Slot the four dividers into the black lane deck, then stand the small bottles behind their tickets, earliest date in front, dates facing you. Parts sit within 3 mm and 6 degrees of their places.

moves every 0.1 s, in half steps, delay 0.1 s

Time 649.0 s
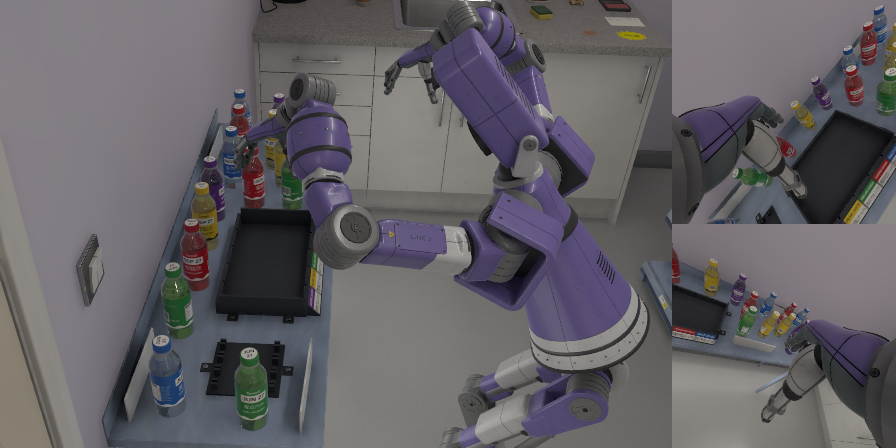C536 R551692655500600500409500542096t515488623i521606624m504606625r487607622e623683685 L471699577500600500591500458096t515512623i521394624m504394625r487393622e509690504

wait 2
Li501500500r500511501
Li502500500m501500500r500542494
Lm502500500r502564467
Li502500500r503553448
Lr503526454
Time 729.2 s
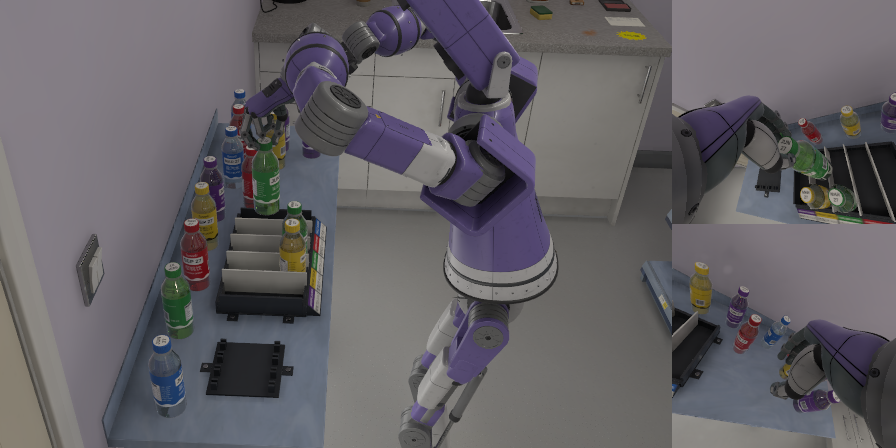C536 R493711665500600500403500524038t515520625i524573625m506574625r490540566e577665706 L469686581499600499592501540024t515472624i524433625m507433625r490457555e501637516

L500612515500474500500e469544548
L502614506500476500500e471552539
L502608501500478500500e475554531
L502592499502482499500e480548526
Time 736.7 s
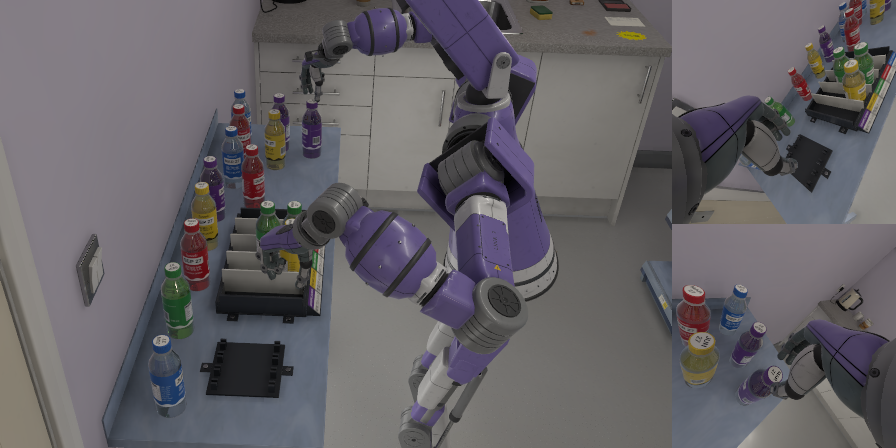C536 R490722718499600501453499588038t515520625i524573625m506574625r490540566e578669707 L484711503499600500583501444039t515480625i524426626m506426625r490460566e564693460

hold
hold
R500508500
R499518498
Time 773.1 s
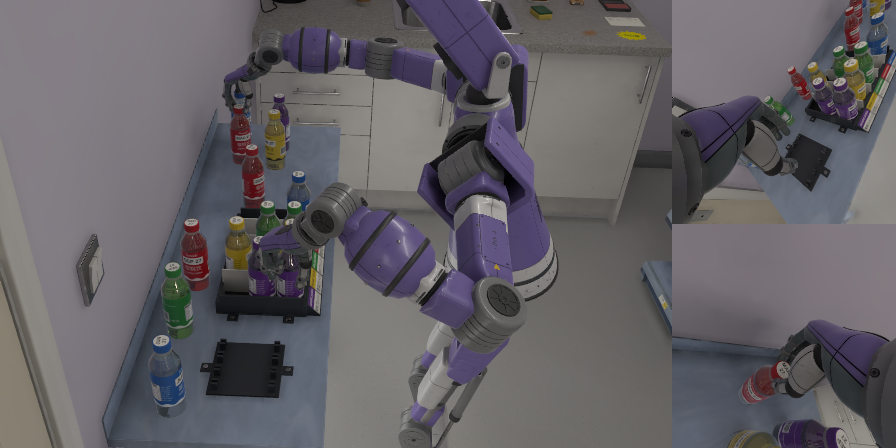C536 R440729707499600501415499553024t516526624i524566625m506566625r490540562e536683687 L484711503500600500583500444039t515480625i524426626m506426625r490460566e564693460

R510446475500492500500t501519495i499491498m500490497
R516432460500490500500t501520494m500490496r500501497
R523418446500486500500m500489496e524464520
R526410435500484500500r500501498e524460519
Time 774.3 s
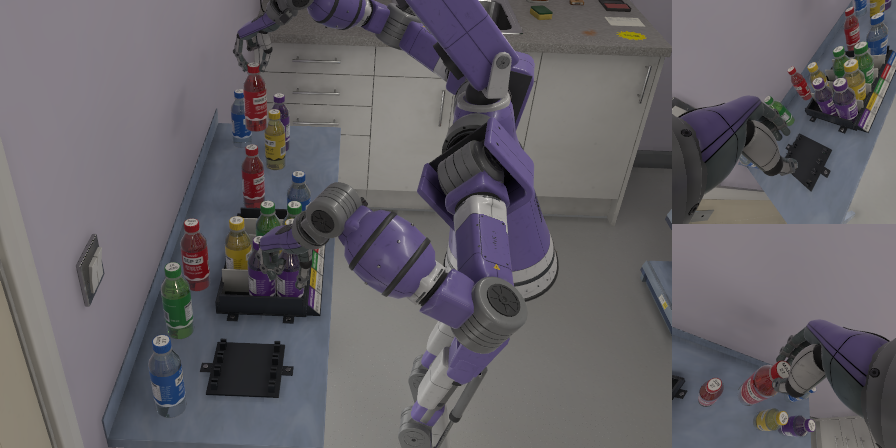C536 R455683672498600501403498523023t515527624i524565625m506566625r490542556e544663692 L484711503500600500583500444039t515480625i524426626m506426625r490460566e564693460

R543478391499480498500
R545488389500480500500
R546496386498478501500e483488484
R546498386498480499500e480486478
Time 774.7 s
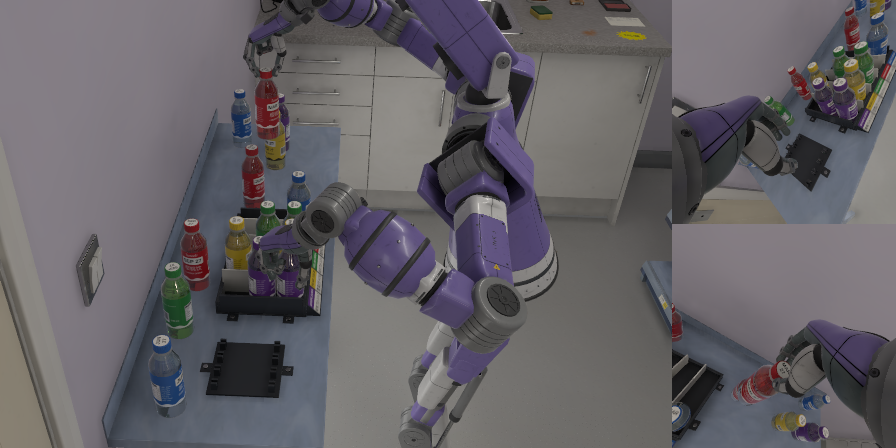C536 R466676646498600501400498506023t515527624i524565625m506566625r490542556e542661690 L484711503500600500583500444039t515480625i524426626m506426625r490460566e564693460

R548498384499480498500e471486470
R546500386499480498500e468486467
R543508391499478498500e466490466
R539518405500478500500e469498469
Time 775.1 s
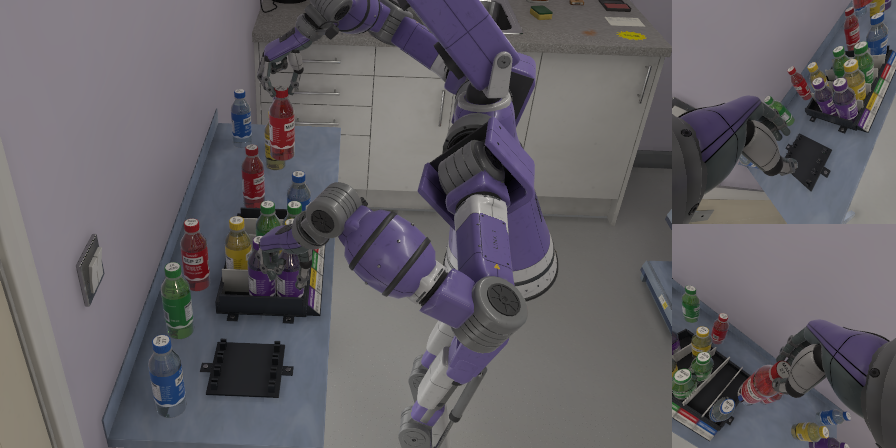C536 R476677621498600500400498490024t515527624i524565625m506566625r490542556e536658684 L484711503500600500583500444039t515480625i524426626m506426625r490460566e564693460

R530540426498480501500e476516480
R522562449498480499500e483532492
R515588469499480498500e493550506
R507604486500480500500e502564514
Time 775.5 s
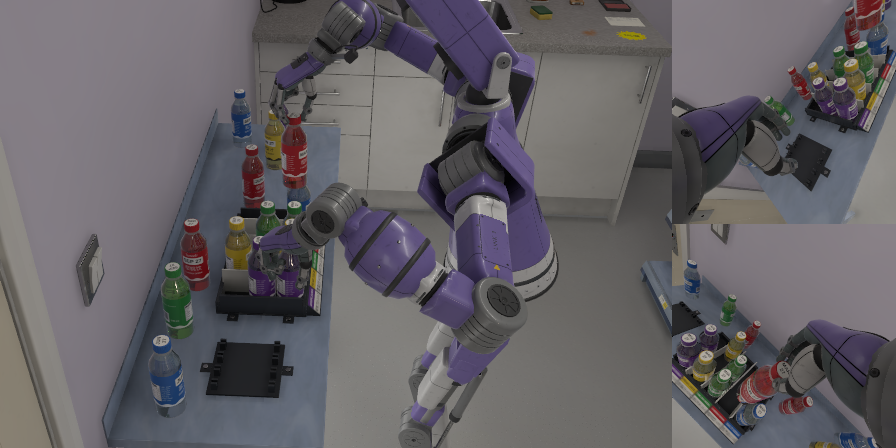C536 R483683605498600500403498477024t515527624i524565625m506566626r490542556e531661679 L484711503500600500583500444039t515480625i524426626m506426625r490460566e564693460

R503612495498480501500e510570520
R502616499500480500500e513572519
R500604500500482500500e514562515
R500590500498484501500e513552511
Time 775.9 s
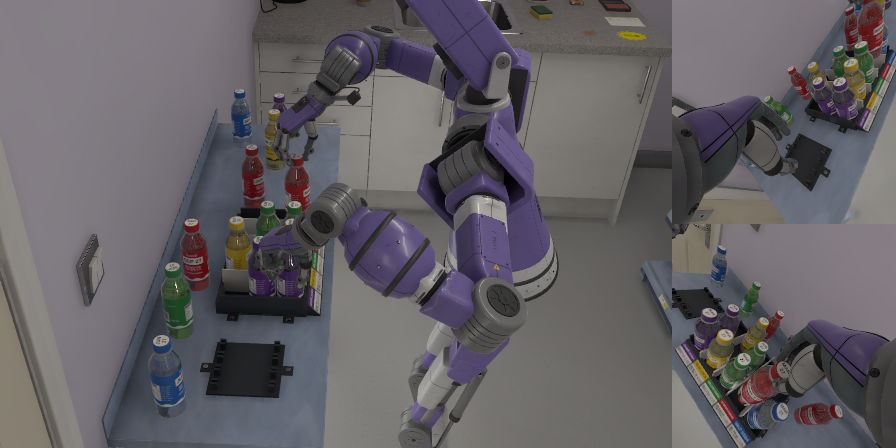C536 R484710602499600500408499460024t515527624i524565625m506566626r490542556e532676683 L484711503500600500583500444039t515480625i524426626m506426625r490460566e564693460

R500572500500490500500e510542508
R502548499500494500500e507526504
R502526499
R501516502t501519494m500488494r500501500
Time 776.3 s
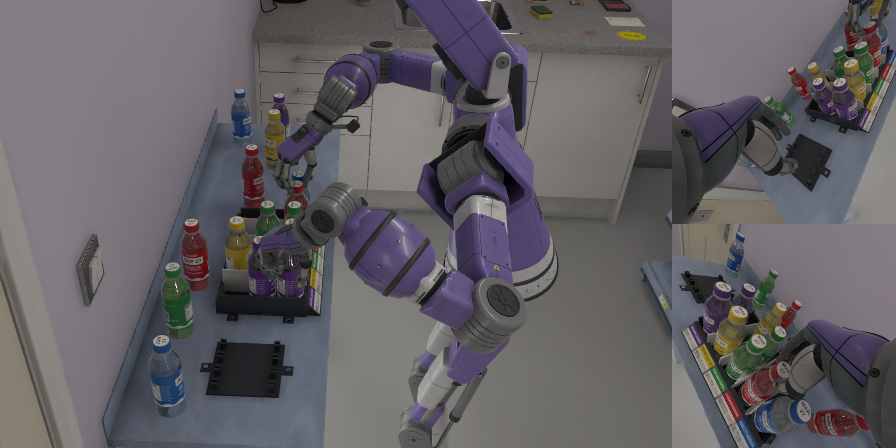C536 R484726602499600499412499452024t515527624i524565625m506566626r490542556e534685684 L484711503500600500583500444039t515480625i524426626m506426625r490460566e564693460

R500504500
R500504500t501514496i499493498m500491496
Rt500505499i500498499m499497499
R500502500t500499500i500501500m499501501r500499500
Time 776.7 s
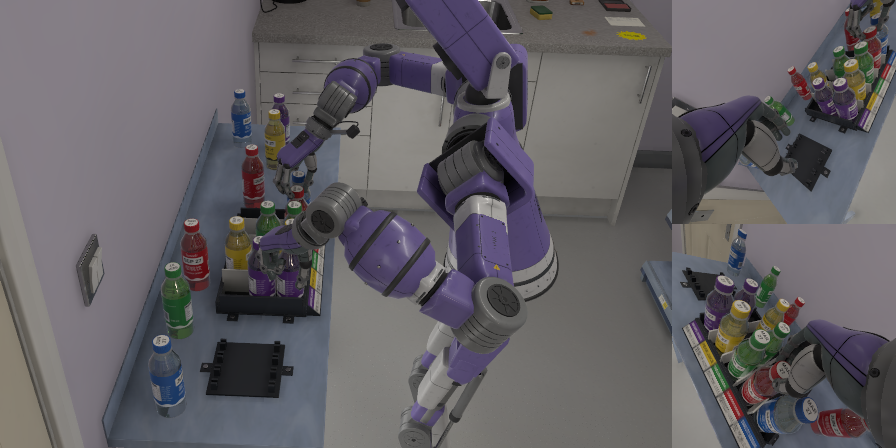C536 R484728602499600499412499452024t515526624i524565625m507566625r490543556e535686684 L484711503500600500583500444039t515480625i524426626m506426625r490460566e564693460

Ri500502500m500502501
Rt500499500i500503500m500502500
Rt500499500i500503500m500503500
Rt500495500i500506500m500506500r500499502
Rt501494500i500506500m500506500r500499505
Rt501496500r500498507
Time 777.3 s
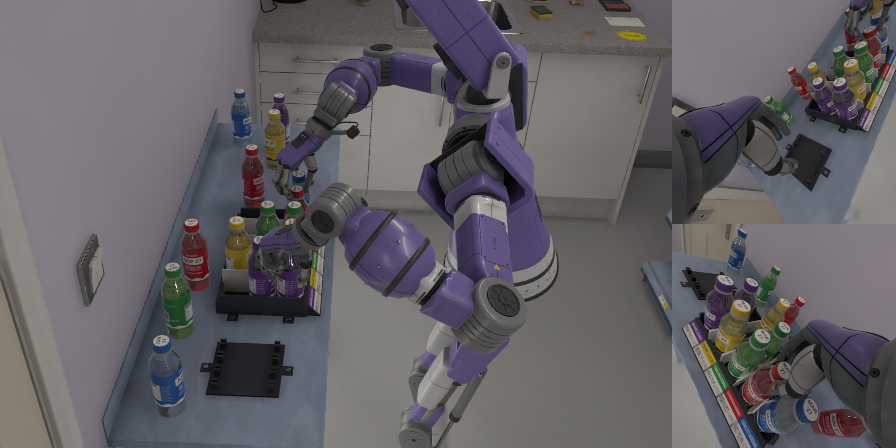C536 R484729602499600499412499452031t514523624i524569625m506570626r490542556e535686684 L484711503500600500583500444039t515480625i524426626m506426625r490460566e564693460

Rt501499500
Rr500499505
hold
R500492500r500500503
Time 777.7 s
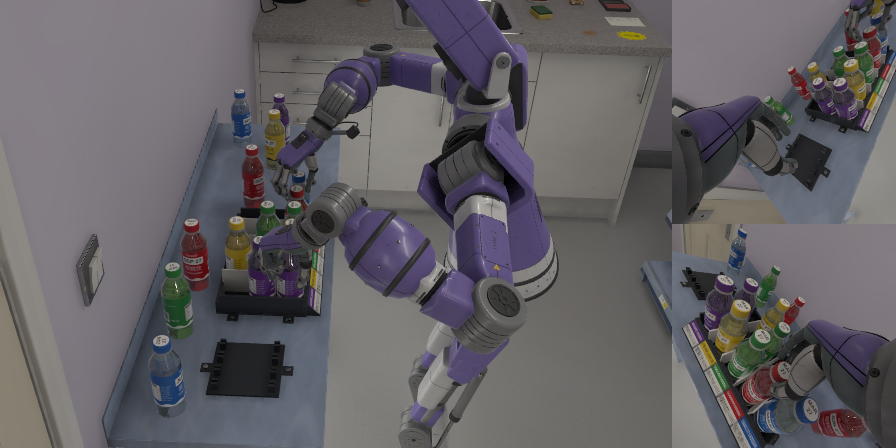C536 R484729602499600499412499452039t515520624i524574625m506574626r490540563e535686684 L484711503500600500583500444039t515480625i524426626m506426625r490460566e564693460

R499482502
R491472513500506500500
R481464530500512500500
R466466559500520500500
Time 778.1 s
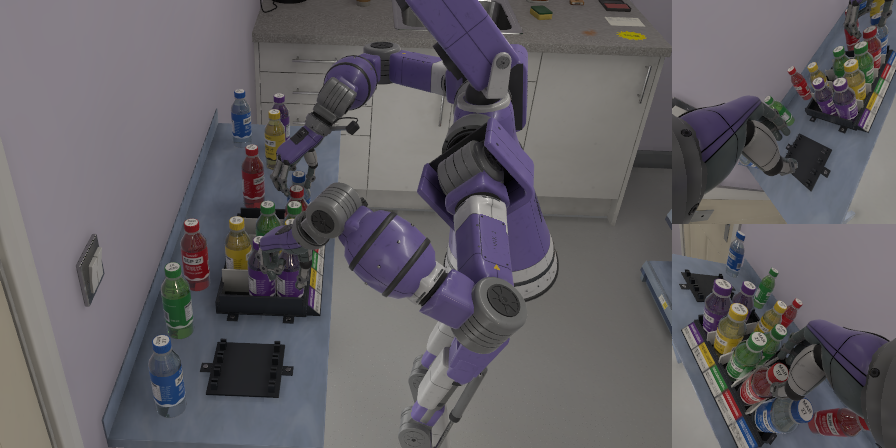C536 R483725603499600499411499454039t515520624i524574625m506574626r490540566e535684685 L484711503500600500583500444039t515480625i524426626m506426625r490460566e564693460

R452476583500526500500
R440488601500530500500
R432496611500532500500
R430500616500534500500e521492517
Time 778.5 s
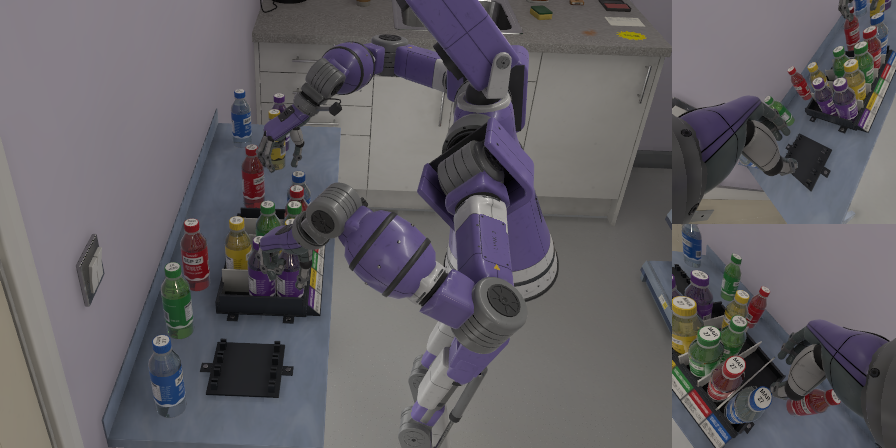C536 R473720620499600499404499471039t515520624i524574625m506574626r490540566e539682690 L484711503500600500583500444039t515480625i524426626m506426625r490460566e564693460

R433502613501532502500e513492511
R443506596502528501500e505498505
R453510579502524501500e500502500
R468510550501518502500
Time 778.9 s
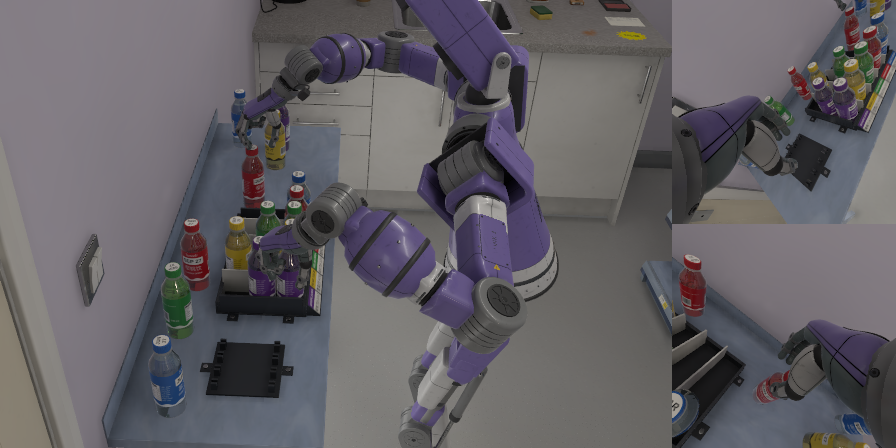C536 R459720644499600500400499494039t515520624i524574625m506574626r490540566e543681692 L484711503500600500583500444039t515480625i524426626m506426625r490460566e564693460

R482510527500510500500
R494508510
hold
hold
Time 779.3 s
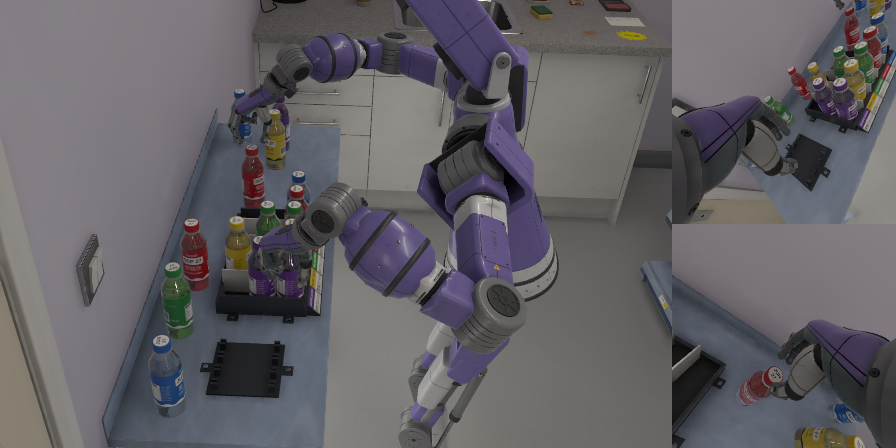C536 R454722651499600499400499503039t515520624i524574625m506574626r490540566e542681692 L484711503500600500583500444039t515480625i524426626m506426625r490460566e564693460

hold
hold
R500508500
R500518500
R500524500
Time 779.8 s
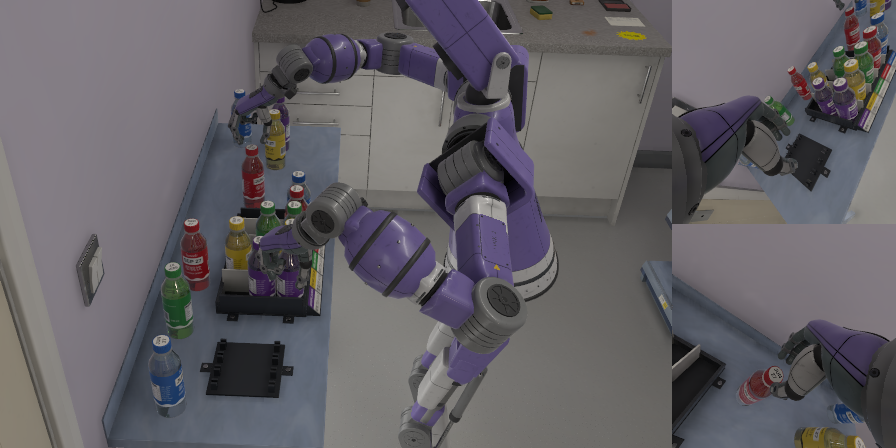C536 R454723651499600500400499503039t515520624i524574625m506574626r490540566e542682692 L484711503500600500583500444039t515480625i524426626m506426625r490460566e564693460

R500526500t500502500i500498500m500497500
R500520500t500505500i500495500m500495500
R502514499m500495500
R500508500t500504500i500496500m500495500
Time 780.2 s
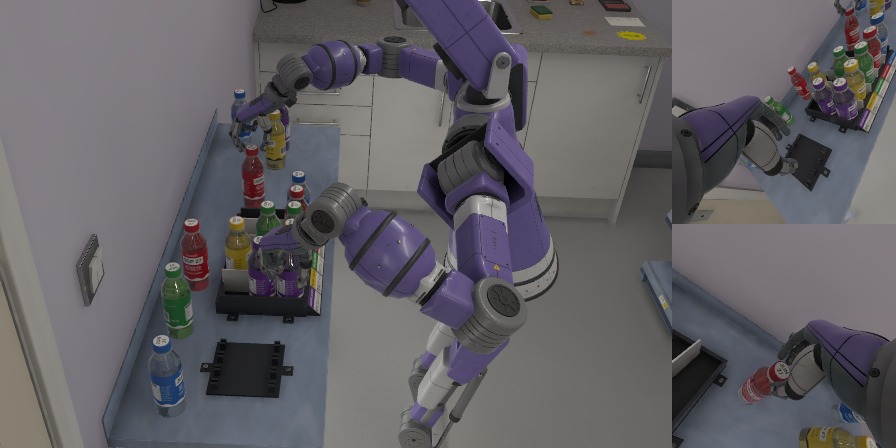C536 R454728651499600500400499503037t515521624i524573625m506573626r490540566e543684692 L484711503500600500583500444039t515480625i524426626m506426625r490460566e564693460

Rt500503500i500496500m500495500
R500502500t500503500i500496500m500494500
Rt500503500i500495500m500500499
Rt500501500i499500500m500499499
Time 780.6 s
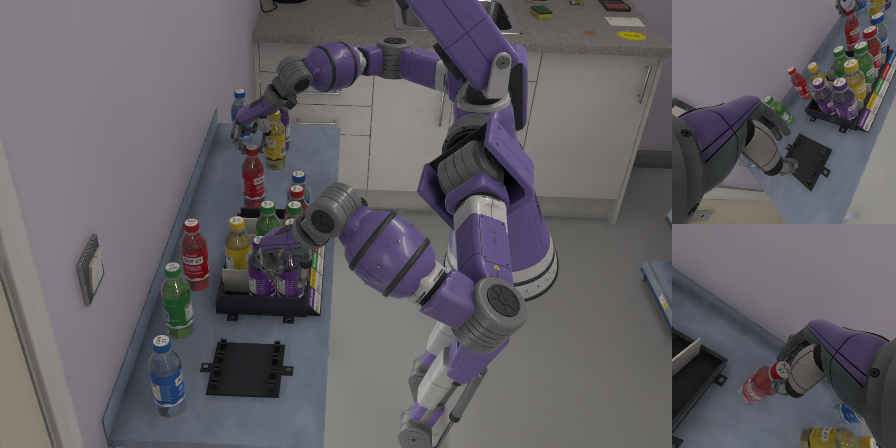C536 R454729651499600500400499503027t515525624i524567625m506567626r490540566e543685692 L484711503500600500583500444039t515480625i524426626m506426625r490460566e564693460

R500500500500502500500t500509498i499497499m500495498r500501499
R500498500t501516496i499493498m500491497r500500497
R500492500t501515496i499493498
R500478500500498500500i499493498m500491497r500500497
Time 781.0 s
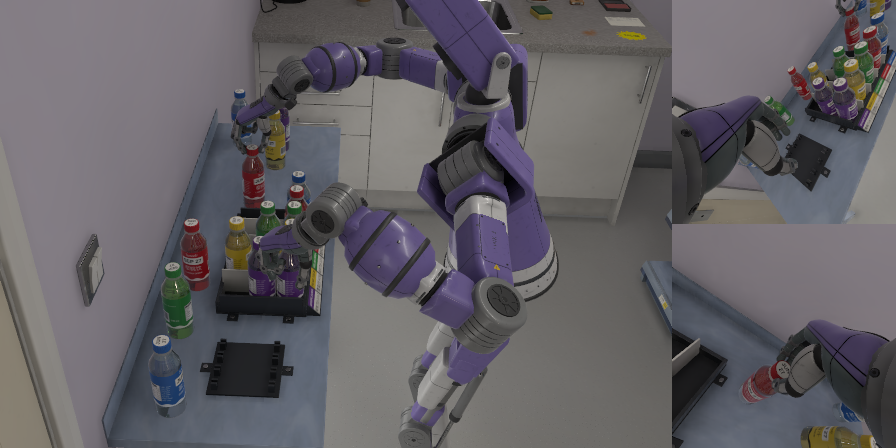C536 R454729651499600500400499504025t515526624i524567625m506567625r490540565e543685692 L484711503500600500583500444039t515480625i524426626m506426625r490460566e564693460

R499458498t501515496i499492498r500500497
R502436493501494502500t502517495i499491498m500490497
R504418484500492500500t502520494m499489496r500500497
R509408471500488500500t502521494i498490497r500501497e490456494
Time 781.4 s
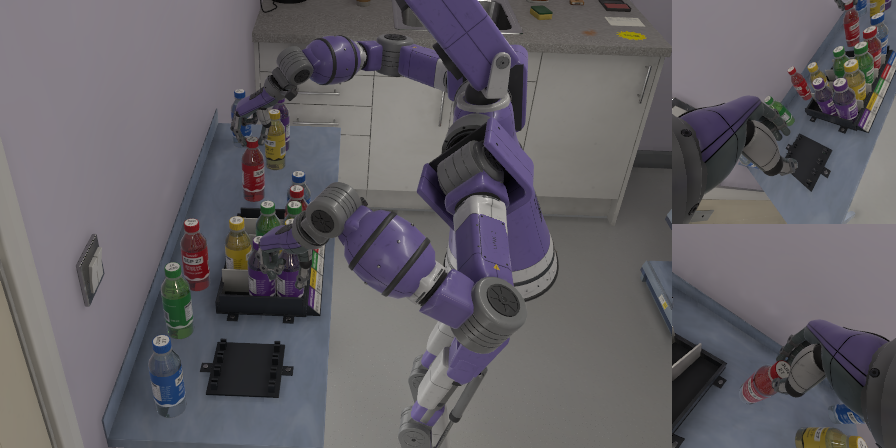C536 R454721651498600500400498501024t515527624i524566625m506566625r490540561e542682692 L484711503500600500583500444039t515480625i524426626m506426625r490460566e564693460

R514406453500486500500e485452490
R520412435500486500500m500489496r500501497e479456483
R524420419500484500500e473462476
R527424408500482500500e469462469
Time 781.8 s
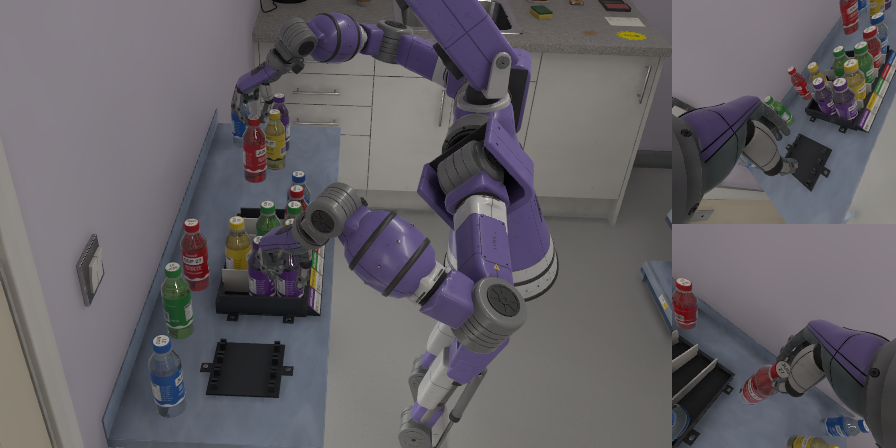C536 R458702641498600500400498491023t516527624i524566625m506565625r490541558e539672690 L484711503500600500583500444039t515480625i524426626m506426625r490460566e564693460

R529434399499482498500r500501499e465462462
R529448399499484498500e466466459
R529462401500484500500e468472459
R525488415500484500500e472488466
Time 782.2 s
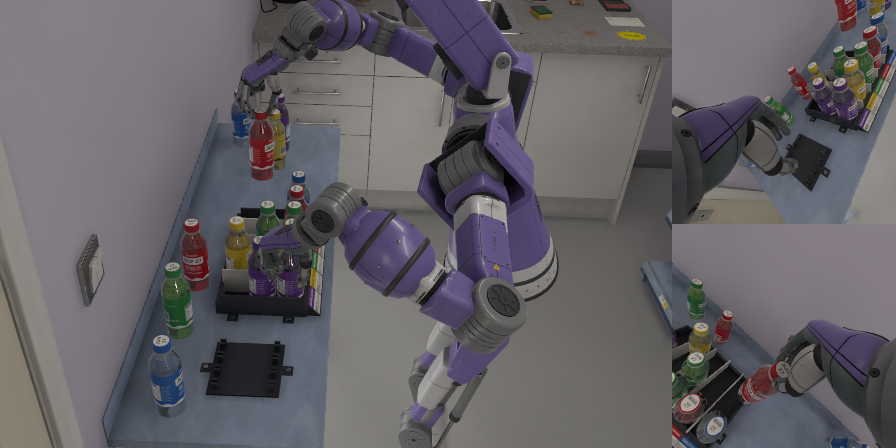C536 R463689623499600500402499480023t516527624i524566625m506565626r490542556e532664682 L484711503500600500583500444039t515480625i524426626m506426625r490460566e564693460

R521520430500484500500e479508477
R516556450500482500500e487530491
R509582471498482501500e497546503
R503606489498484499500e503562512
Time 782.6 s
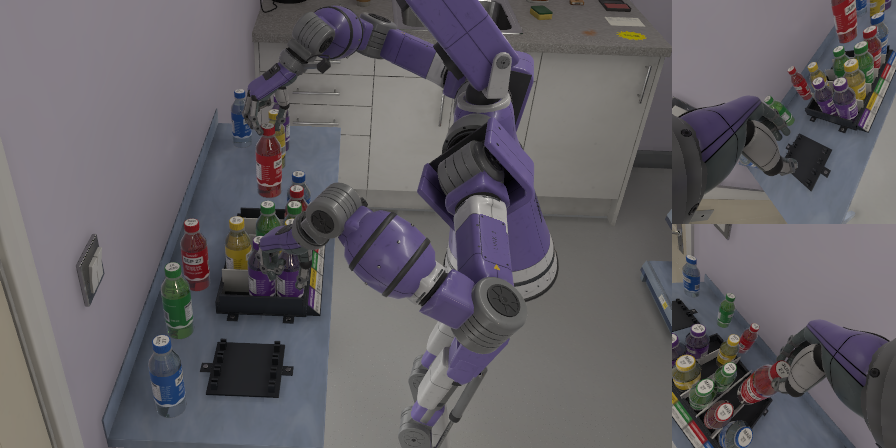C536 R469692604498600500406498466023t516527624i524566625m506565626r490542556e528665676 L484711503500600500583500444039t515480625i524426626m506426625r490460566e564693460

R501610498500484500500e508564514
R502606499500486500500e509560512
R502594499500488500500e511552510
R500566500498492501500e508536506
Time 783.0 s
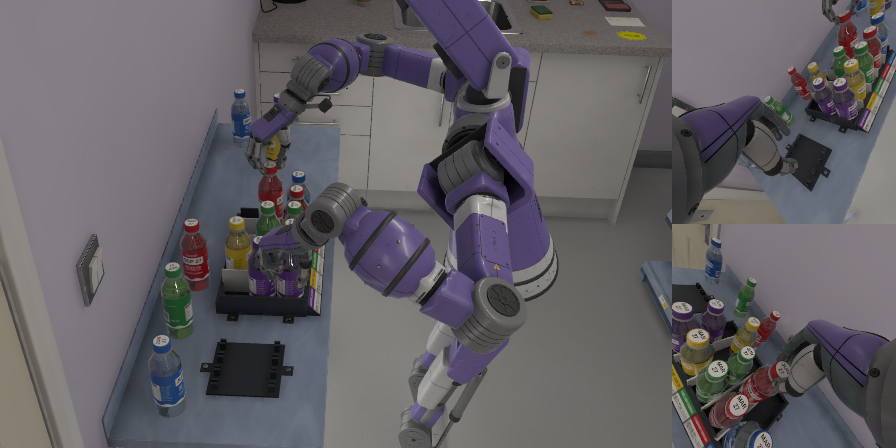C536 R469713603499600500410499457023t516527624i524566625m506565626r490542556e529679679 L484711503500600500583500444039t515480625i524426626m506426625r490460566e564693460

R500548500500496500500e505526505
R500530500500498500500e502516501
R500514500t500521493r500501500e502506501
R501506502
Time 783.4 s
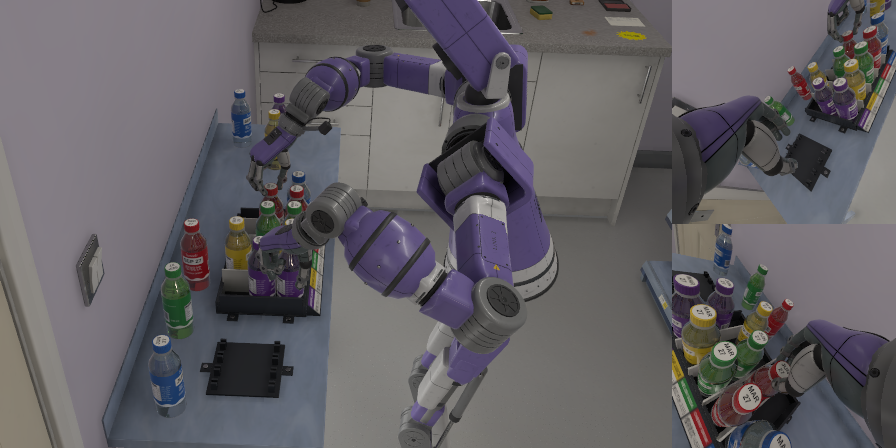C536 R469727602499600499412499452023t516527624i524566625m506565626r490542556e530685679 L484711503500600500583500444039t515480625i524426626m506426625r490460566e564693460

R501504502t500516495i499493498m500492497
R500502500t501505499i500498499m500497499r500499500
R500504500t501499500i500501500m500501500r500499500
Rt500499500i500501500m500501500
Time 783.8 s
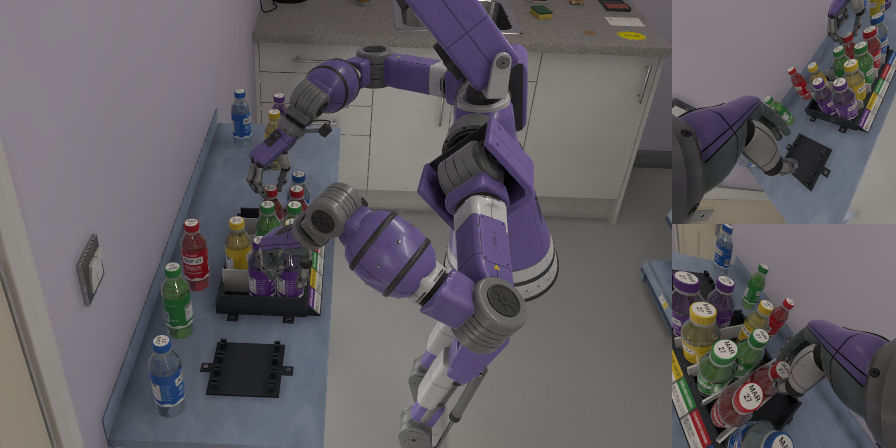C536 R469728603499600499412498452024t515527624i524566625m506566626r490543556e530686680 L484711503500600500583500444039t515480625i524426626m506426625r490460566e564693460

Rt500498500i500502500m500502500
Rt500498500i500502500m500502500
Rt500495500i500506500m500507500r500499502
Rt500495500i499507500r500499505
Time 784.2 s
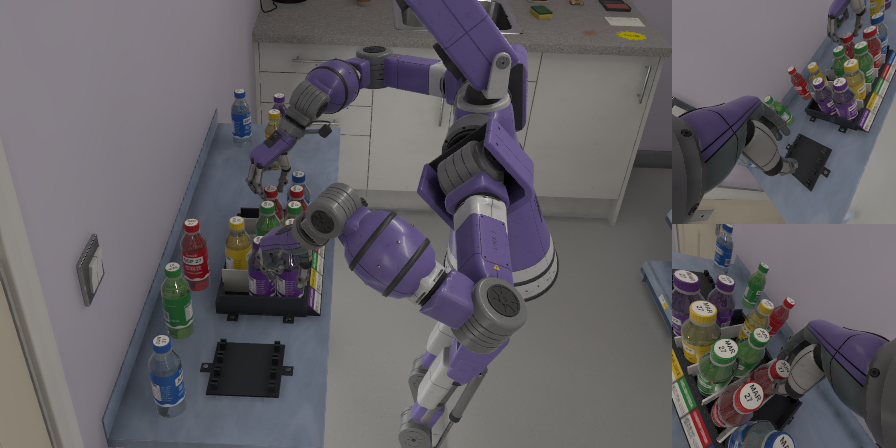C536 R469729603499600499412499452030t516524624i524569625m506568626r490542556e530686680 L484711503500600500583500444039t515480625i524426626m506426625r490460566e564693460

Ri500505500r500498506
Ri500501500r500499506
Rr500499505
R500498500
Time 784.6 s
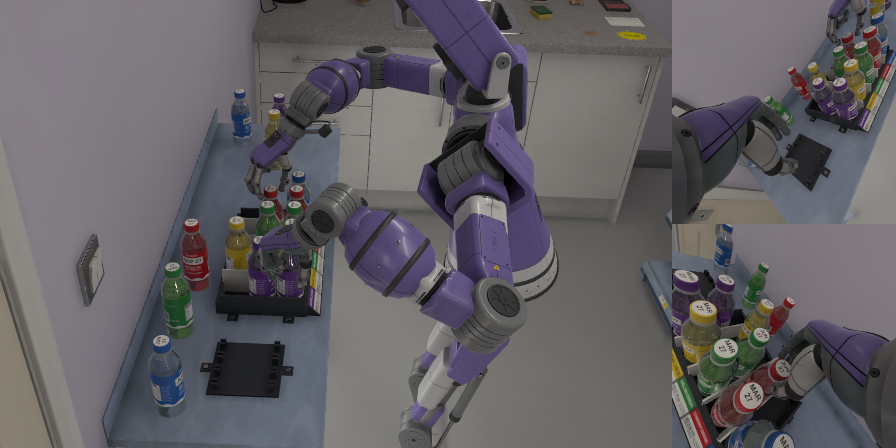C536 R469729603499600499412499452040t515520624i524574625m506574626r490540563e530686680 L484711503500600500583500444039t515480625i524426626m506426625r490460566e564693460

R500492500r500500502
R501484502500502500500
R500472515500510500500r500500501
R498464532500520500500
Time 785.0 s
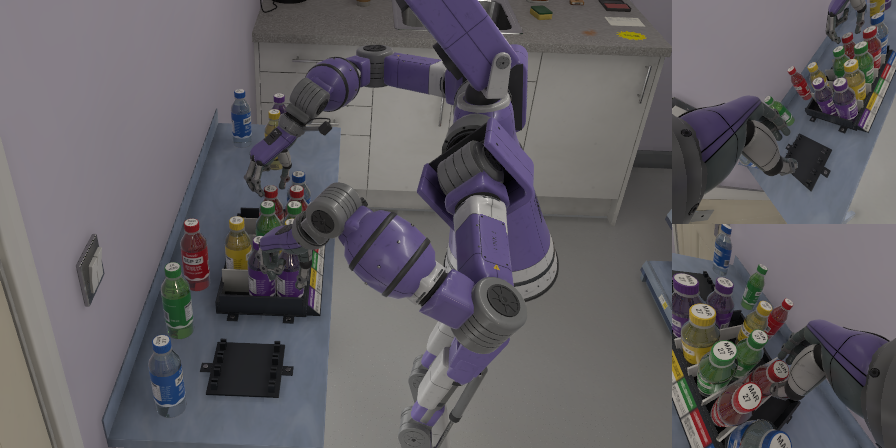C536 R469727603499600499412499452039t515519624i524574625m506574626r490540565e530685680 L484711503500600500583500444039t515480625i524426626m506426625r490460566e564693460

R498466563500534500500
R497476590500546500500
R495486613500554500500
R496496623500556500500e549488543
